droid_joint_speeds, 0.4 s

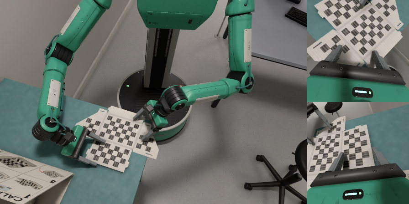R joints 28 38 -19 78 -86 77 -68, 649 -297 19, 20 80 -57, 96 -28 -6, 81. L joints 41 12 -61 98 -135 68 -3, 541 -133 17, 22 -59 -78, -94 -35 0, 90. Torso joints 641. Camera 962 -167 879, -53 9 -84, 3 100 9

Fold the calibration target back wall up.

[0.01, 0.08, 0.02, 0.19, 0.03, 0.03, 0.18, 0.27, 0.00, 0.00, 0.00, 0.00, 0.00, 0.00, 0.00, 0.18, 0.000]
